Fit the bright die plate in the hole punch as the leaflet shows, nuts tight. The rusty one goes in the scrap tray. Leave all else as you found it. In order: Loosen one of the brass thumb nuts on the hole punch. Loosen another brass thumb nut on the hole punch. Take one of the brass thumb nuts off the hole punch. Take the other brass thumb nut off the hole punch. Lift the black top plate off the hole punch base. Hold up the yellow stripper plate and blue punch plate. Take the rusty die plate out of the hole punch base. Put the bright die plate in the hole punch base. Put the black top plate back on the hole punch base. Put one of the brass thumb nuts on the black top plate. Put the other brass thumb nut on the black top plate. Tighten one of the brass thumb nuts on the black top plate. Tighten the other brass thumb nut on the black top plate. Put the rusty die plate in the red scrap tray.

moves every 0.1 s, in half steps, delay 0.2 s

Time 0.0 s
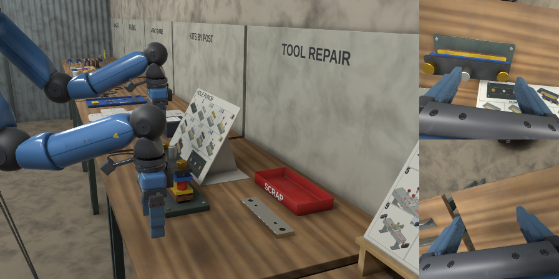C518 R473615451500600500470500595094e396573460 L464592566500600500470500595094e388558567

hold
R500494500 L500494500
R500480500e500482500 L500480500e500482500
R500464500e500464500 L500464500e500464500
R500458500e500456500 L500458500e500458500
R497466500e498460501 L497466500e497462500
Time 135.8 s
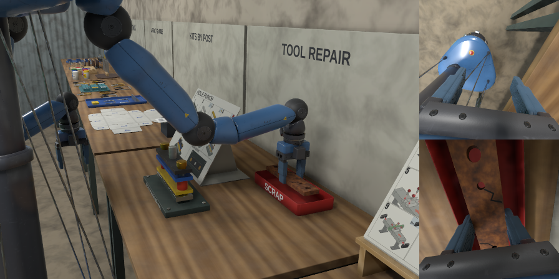C518 R571634554499600500593500536054e496581526 L381636599500600500586500552080e331594539

R497518503
R497502500
hold
hold
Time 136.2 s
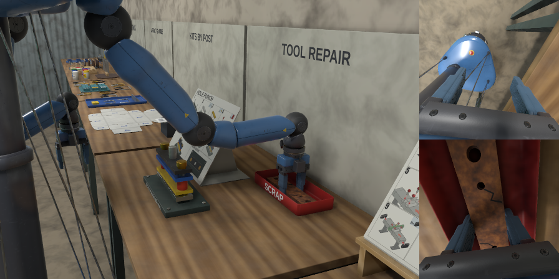C518 R571644554500600500593500536054e496581526 L381636600500600500586500552080e331594539

hold
R498500501500500500510
R497500500500500500509
R497500500 L499500498
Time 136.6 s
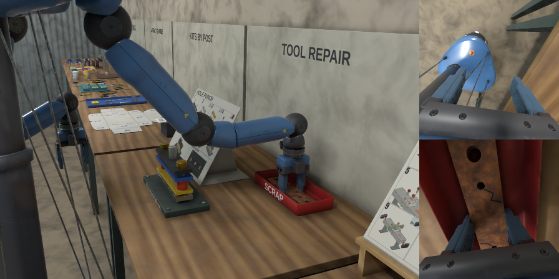C518 R571644554500600500593500536054e496581526 L381636599500600500586500552080e331594539

hold
R497498500
R497484500
R500464500500500500517
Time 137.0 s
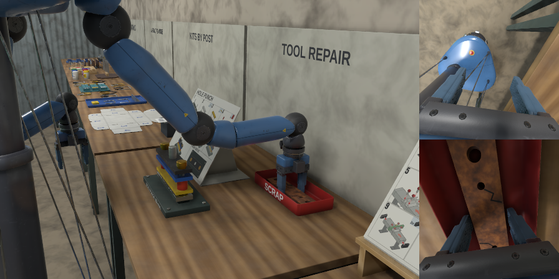C518 R571644554500600500593500536063e497581526 L381636599500600500586500552080e331594539

R500434500
R499410498
R499398498
R496398498502500499500
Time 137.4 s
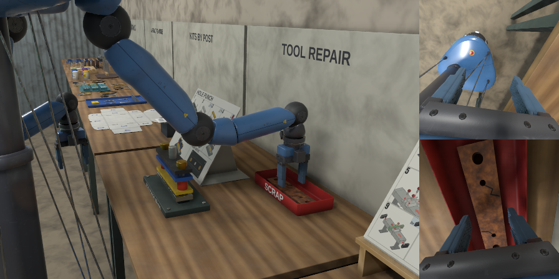C518 R571633554500600500593500536073e496581526 L381636599500600500586500552080e331594539

R479412494506500488500
R466436487508500478500
R462464485506500479500
R467486488504500486500
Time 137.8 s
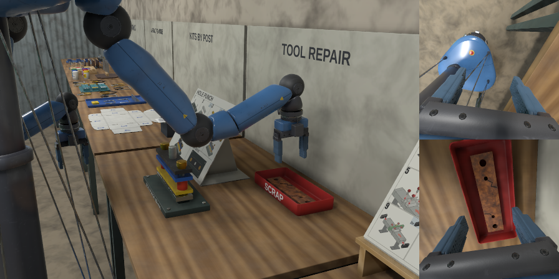C518 R568613553507600503593492536080e496581526 L381636599500600500586500552080e331594539

R482498494
hold
hold
hold
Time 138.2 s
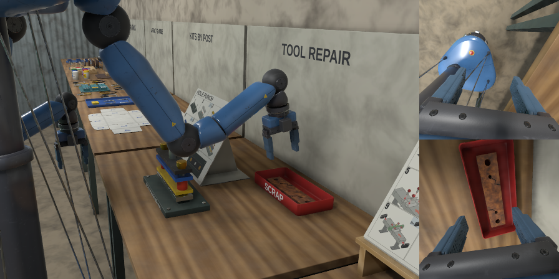C518 R563609551516598506592483536080e487588522 L380636599500600500586500552080e331594539

hold
hold
hold
hold
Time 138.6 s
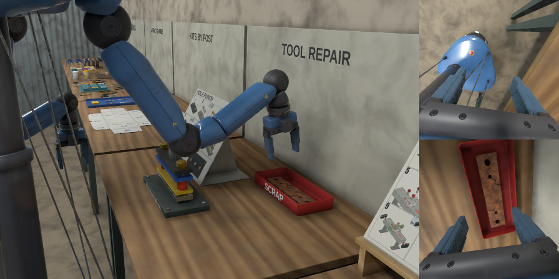C518 R563609551516599506592483536080e487588522 L381636599500600500586500552080e331594539

hold
hold
hold
hold
hold
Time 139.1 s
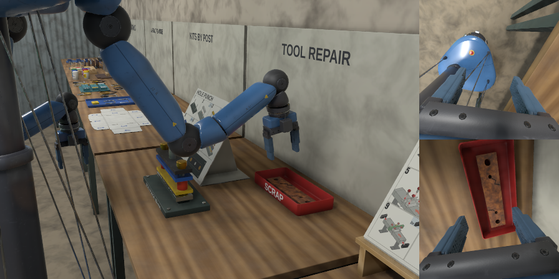C518 R563609551516599506592483536080e487588522 L381636599500600500586500552080e331594539

hold
hold
hold
hold
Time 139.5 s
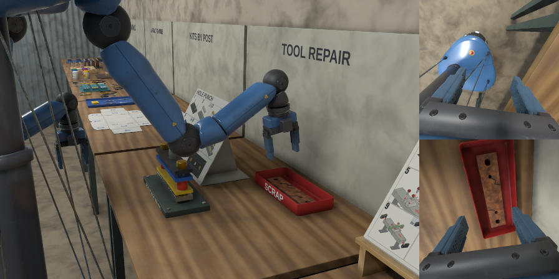C518 R563609551516599506592483536080e487588522 L381636599500600500586500552080e331594539

hold
hold
hold
hold
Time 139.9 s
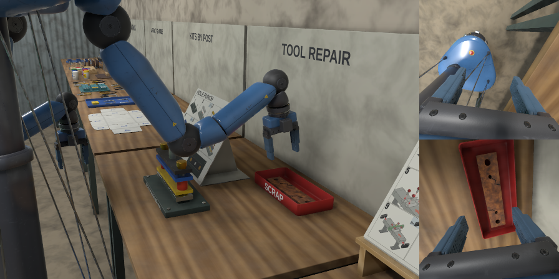C518 R563609551516599506592483536080e487588522 L381636599500600500586500552080e331594539

done
